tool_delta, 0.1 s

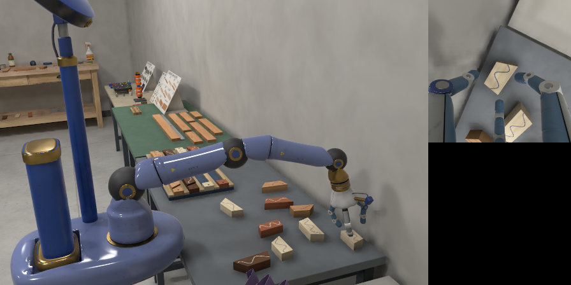R 431 738 1272, 26 97 3, -93 26 -25, 68, tips 0 -49 147, 33 19 147, -34 19 147. Base. Camera 807, -1 32 95, 100 3 0

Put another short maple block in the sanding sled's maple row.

R500500500500500500495t500500500i496498500m504498500 B500500500
